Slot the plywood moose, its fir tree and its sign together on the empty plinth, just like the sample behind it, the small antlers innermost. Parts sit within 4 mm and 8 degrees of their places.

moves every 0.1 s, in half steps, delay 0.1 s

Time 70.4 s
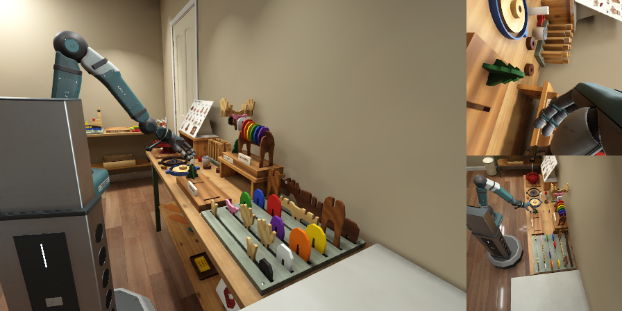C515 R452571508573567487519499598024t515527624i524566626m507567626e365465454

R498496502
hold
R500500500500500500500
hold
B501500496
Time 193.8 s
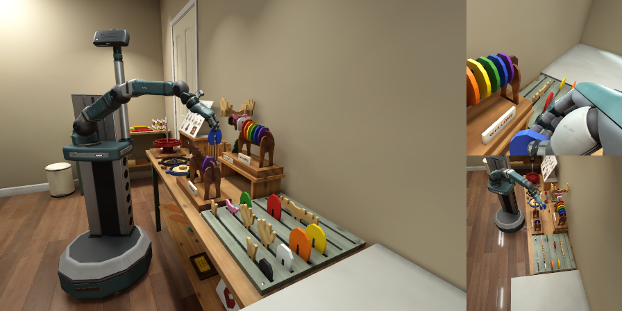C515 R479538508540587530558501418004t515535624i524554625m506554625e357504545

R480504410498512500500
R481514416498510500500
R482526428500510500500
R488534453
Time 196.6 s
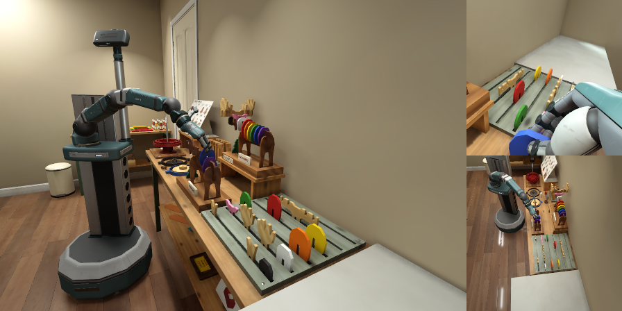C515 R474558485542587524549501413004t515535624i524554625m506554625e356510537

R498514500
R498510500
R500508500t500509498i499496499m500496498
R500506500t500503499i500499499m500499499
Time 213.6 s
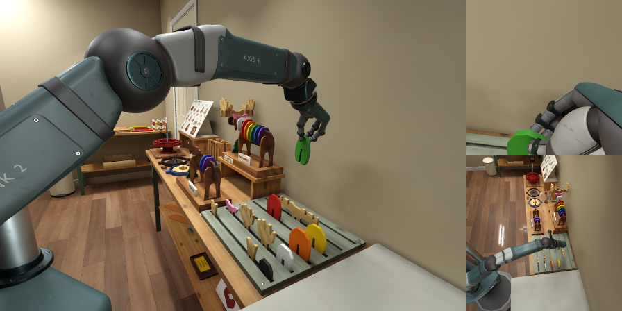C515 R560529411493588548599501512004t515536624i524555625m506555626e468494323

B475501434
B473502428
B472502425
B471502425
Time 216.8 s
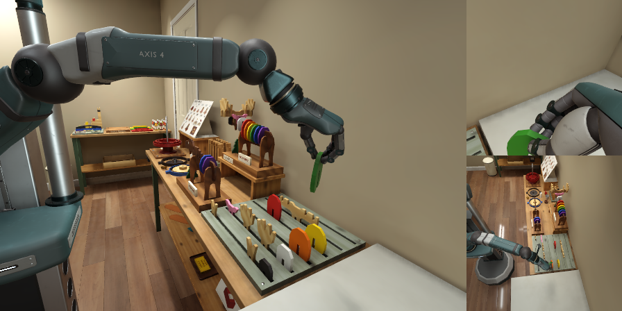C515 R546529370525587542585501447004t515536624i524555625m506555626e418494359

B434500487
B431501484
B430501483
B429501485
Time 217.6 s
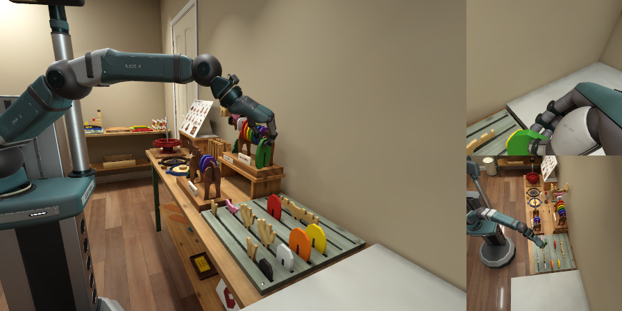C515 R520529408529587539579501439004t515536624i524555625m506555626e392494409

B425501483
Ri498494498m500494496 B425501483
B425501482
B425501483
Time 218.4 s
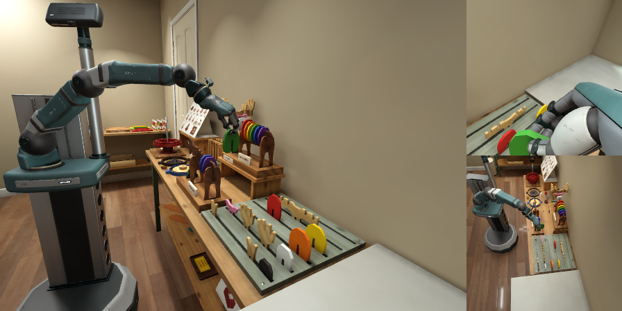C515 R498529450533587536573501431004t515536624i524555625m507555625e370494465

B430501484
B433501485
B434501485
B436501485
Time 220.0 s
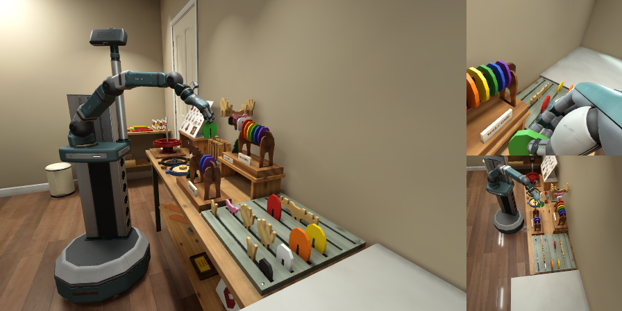C515 R474529514538587530562501421004t515536624i524555625m506555625e350494547

B477500494
B481500496
B485500497
B488500497
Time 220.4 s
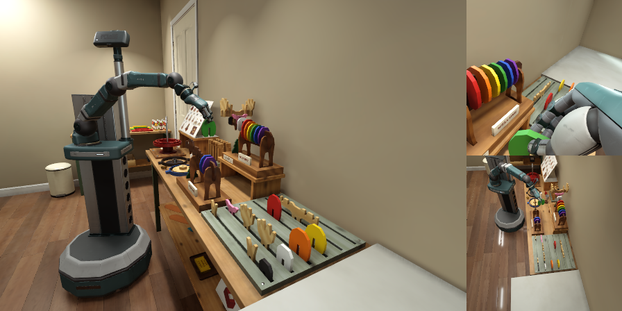C515 R472529520538587530561501420004t515536624i524555625m506555625e349494555

B492500497
hold
B500500494
B500500488
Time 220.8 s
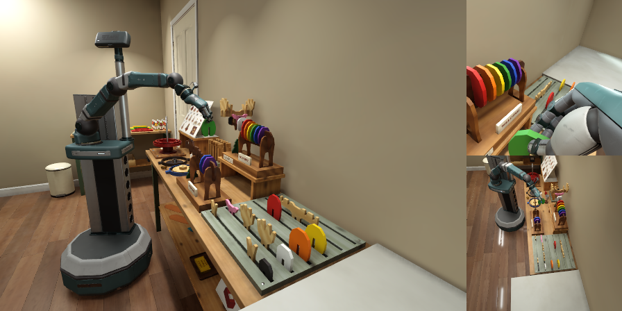C515 R471529521538587530560501420004t515536624i524555625m506555625e348494557

R500500500500500500500 B500500486
hold
hold
hold
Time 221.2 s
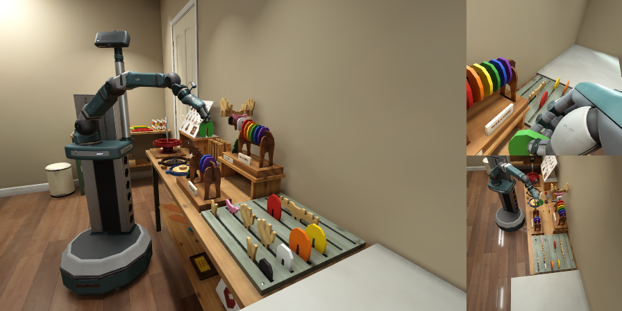C515 R470530517539587529558501419004t515536624i524555625m506555625e347494555

hold
hold
R500506475500504500500
R501512450500506500500
R502522429500508500500
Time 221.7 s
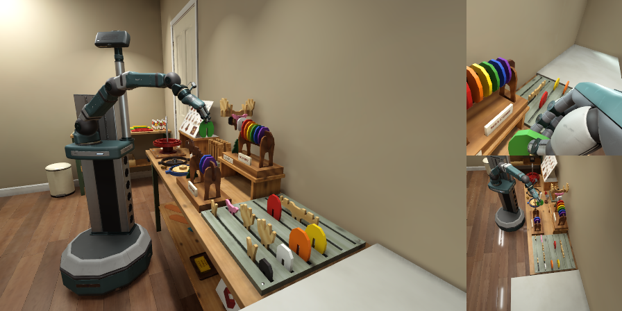C515 R470530513540587528557501418004t515536624i524555625m506555625e349496553

R504528420499510498500
R504538418499510498500
R502546427499508498500
R500548452499506498500
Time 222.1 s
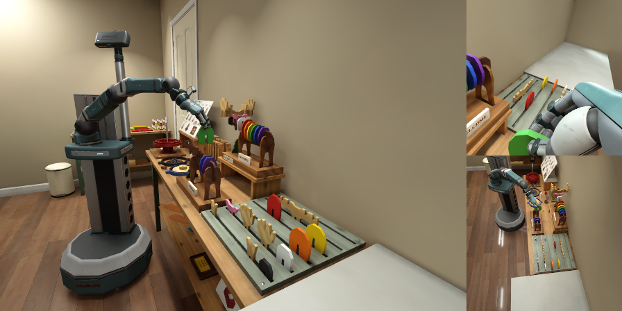C515 R471538496542587525551500414004t515536624i524555625m506555625e353507545

R498542476
R497526490
R499510496500500500500
hold
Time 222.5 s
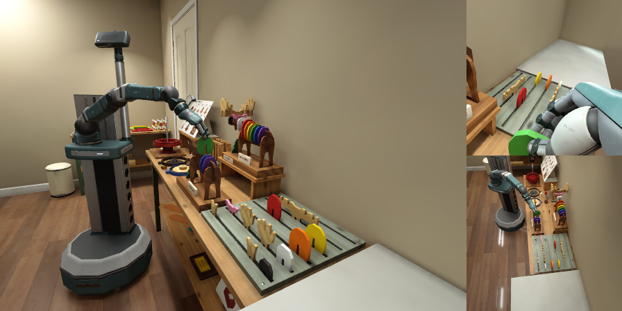C515 R471545492543587524549500413004t515536624i524555625m506555625e353508544

hold
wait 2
R498502501
R498506501
R498510499
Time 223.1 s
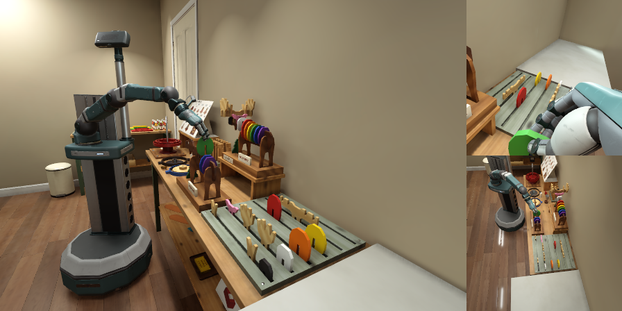C515 R471545492543587524549500413004t515536624i524555625m506555625e353508544

R498512499t500511496m500496498
R500514500
R500516500
R500520500
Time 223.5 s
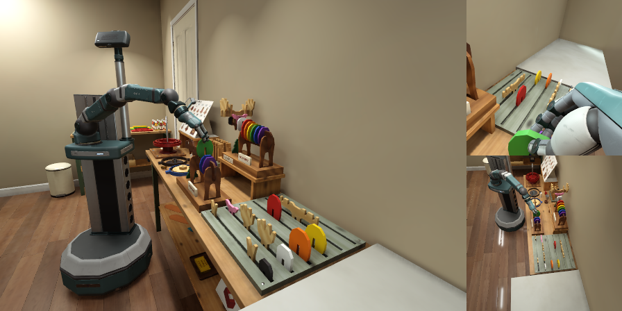C515 R471548491543587524549500413004t515536624i524555625m507556625e353508544

R498522501
R498520501
R500516500
R500514500
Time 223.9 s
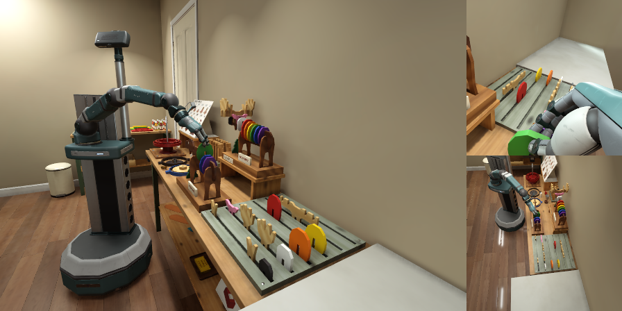C515 R471553491543587524549500413004t515536624i524555625m507556625e353507544

R498514501
R498508501
hold
hold
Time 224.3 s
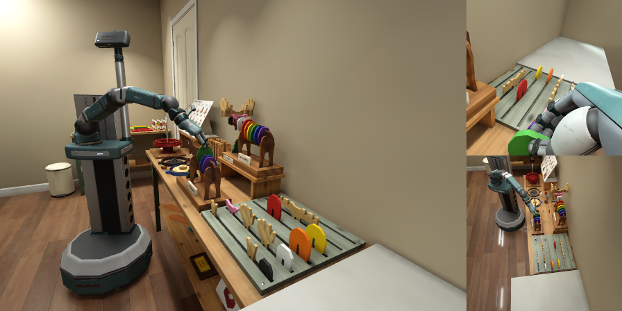C515 R471555492543587524549500413004t515536624i524555625m507556625e353507544

R500512500
R500522500
R500520500
R500512500
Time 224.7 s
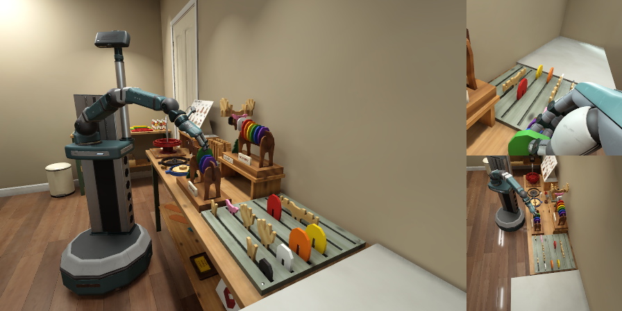C515 R471558491543587524549500413004t515536624i524555625m507556625e353508544

R498510501
R498510501t501508498i499496499m500496499
Rt500503499i500499499m500499499
Rt500499500i500501500m500501500
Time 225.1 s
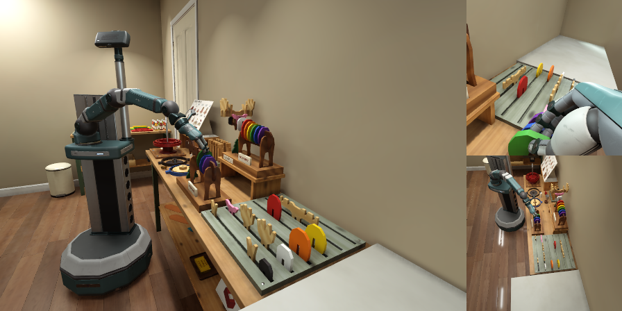C515 R471561492543587524549500413005t515536624i524556626m507556625e353508544

R500500500t500497500i500503500m500503500
Rt500496500i500504500m500504500
hold
Rt500499500i500503500m500503500
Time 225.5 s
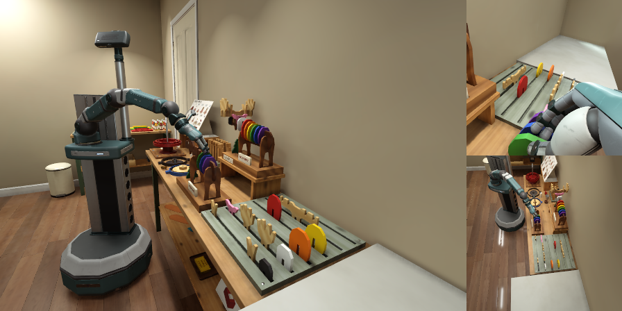C515 R471561491543587524549500413012t515533624i524559625m507560625e353508544

hold
hold
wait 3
R499496498t501495500i500505500m500504500
R497476497
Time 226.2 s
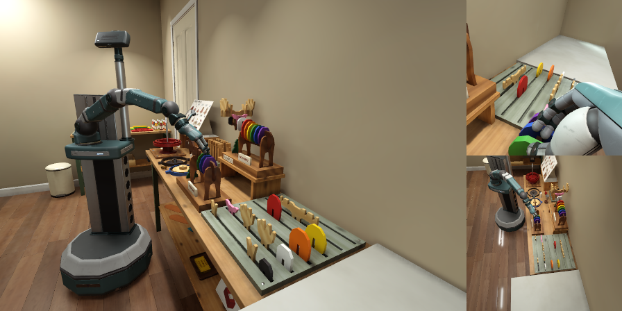C515 R471560491543587524549500413016t515531624i524562625m507563625e353508544

R490456492498498501500
R466458472489492505500
R441476449478488510500
R430500436474484511500
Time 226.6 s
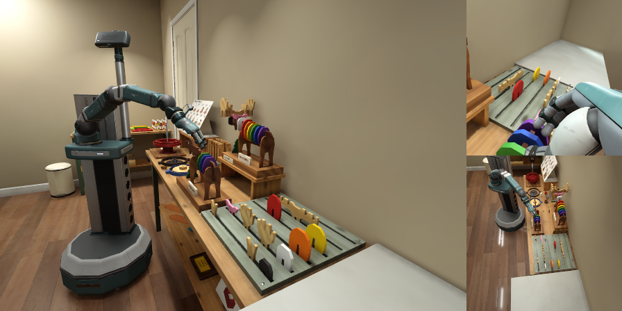C515 R464553485539591518553494415024t515527624i524566625m507566625e349503543

R425516435472484513500
R425524433473484515500
R422526431471484516500
R422526431471486516500
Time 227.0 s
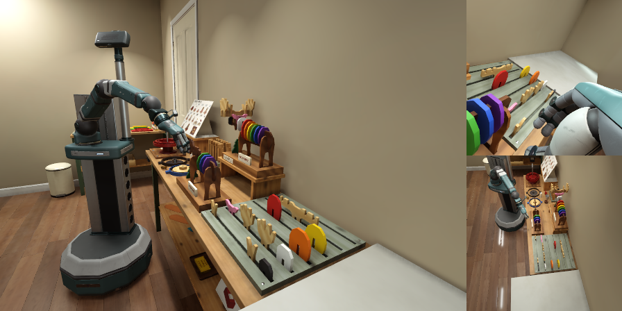C515 R447558470527596502564483425024t515527624i524566625m507566625e341496539

R422526431473486517500
R424528431474486519500
R424528431474486519500
R422528431474486519500
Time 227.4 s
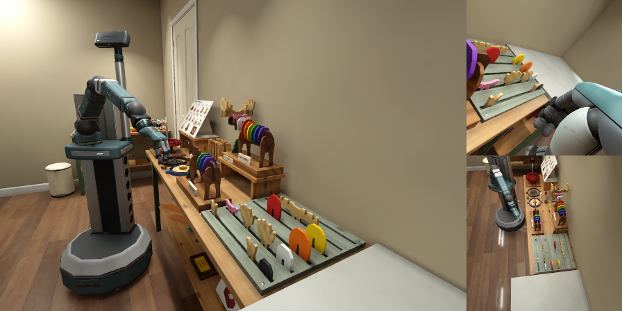C515 R430564455515598484574478437024t515527624i524566625m507566625e335494535

R420528432474486521500
R422528431474486521500
R422528431474486521500
R422528431475488523500
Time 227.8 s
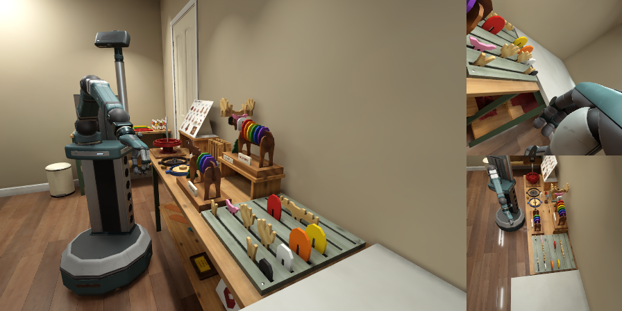C515 R413570439502594466584480449024t515527624i524566625m507566625e330494530

R423530433475488523500
R425530433477488524500
R422530431477488524500
R422530431477488524500
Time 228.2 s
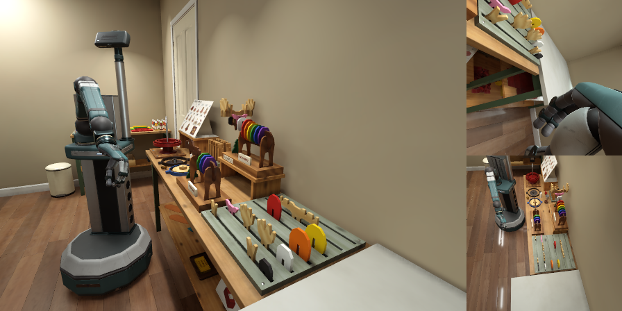C515 R396577424490586449591487460024t515527624i524566625m507566625e326497524

R423528433478488526500
R432526439481490523500
R444522451485492521500
R466512472491494513500
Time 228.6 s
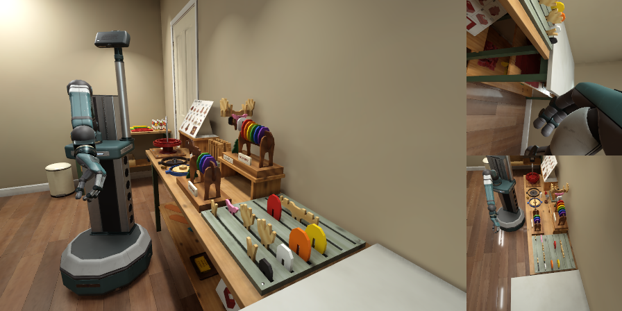C515 R381582411480575437595499469024t515527624i524566625m507566625e323501518

hold
hold
hold
hold
hold
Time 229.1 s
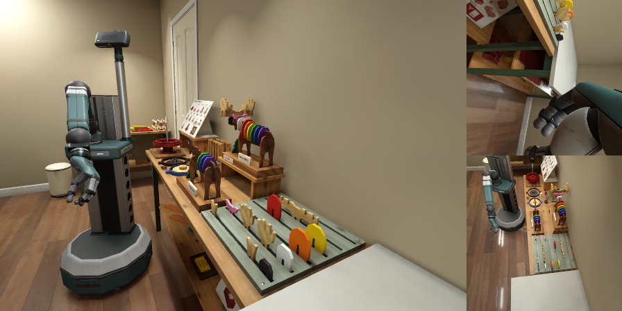C515 R380582410479573435595500470024t515527624i524566625m507566625e323501518

B502500501
B506500505
R499502498 B513500511
R500502498 B521500518
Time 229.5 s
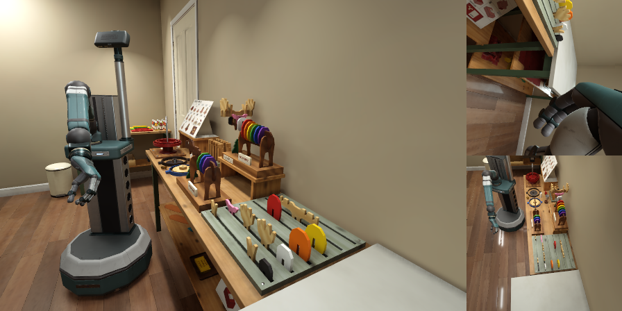C515 R383582409480573435596500471024t515527624i524566625m507566625e324501516

B528501524
R502502500 B534501529
R502500502 B540501533
B546501538
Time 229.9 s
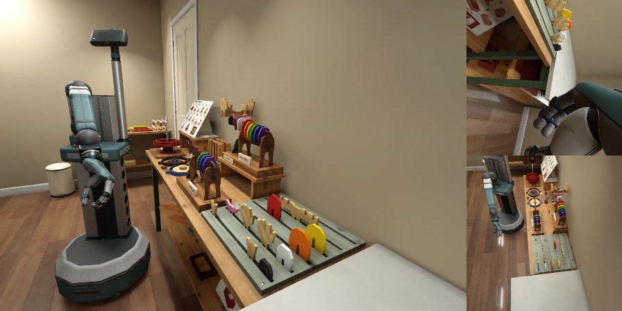C515 R400582403486573434598500479024t515527624i524566625m507566625e332501505

B552502544
B556503548
B560503551
R502500500 B563503552
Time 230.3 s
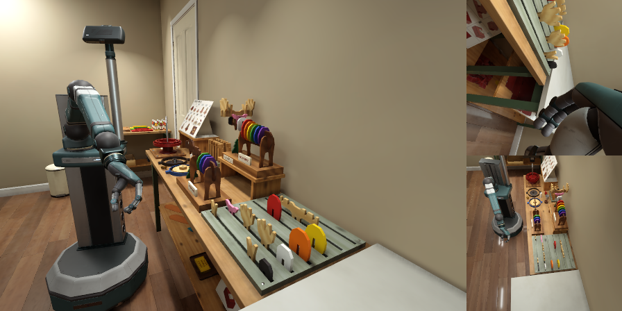C515 R429582398496574432600500494024t515527624i524566625m507566625e347501488

B567503555
B569504558
R500500502 B570504560
B571504560
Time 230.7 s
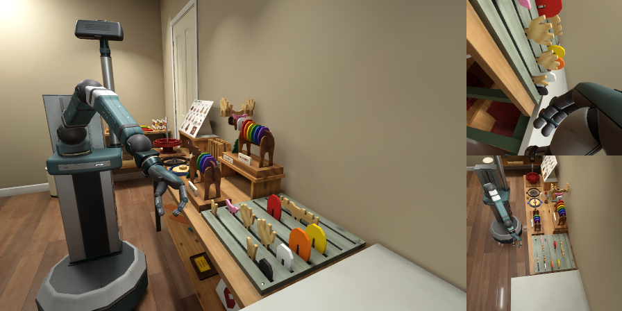C515 R466582396508574433599500512024t515527624i524566625m507566625e369501471

B572504559
B571504559
B570504559
B567504557
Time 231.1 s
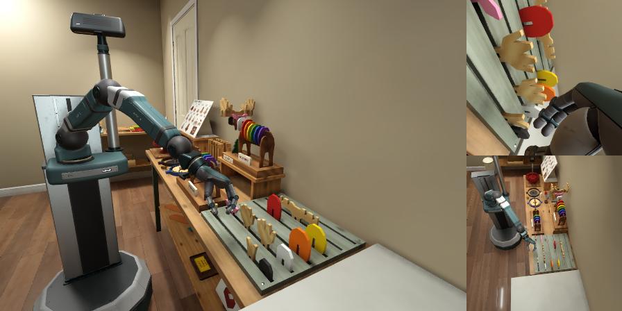C515 R504582402520574435595500530024t515527624i524566625m507566625e395501457

B565504554
B562503550
B557503546
B553503544
